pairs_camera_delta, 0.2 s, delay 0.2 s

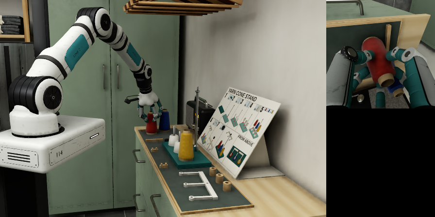R -60 42 1605, 14 84 52, 66 -47 59, 46, tips 0 -31 147, 28 -9 147, 18 25 147, -18 25 148, -28 -9 147. Base. Camera 463, 1 -98 -20

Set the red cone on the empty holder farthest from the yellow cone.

position x=+0 y=+0 z=+0 grip=-19 thumb thumb_x=+0 thumb_y=+25 thumb_z=-14 index index_x=-33 index_y=+10 index_z=-21 middle middle_x=-21 middle_y=-29 middle_z=-22 ring ring_x=+21 ring_y=-29 ring_z=-22 little little_x=+33 little_y=+11 little_z=-21 | base forward=+0 left=+0 turn_left=+0.0
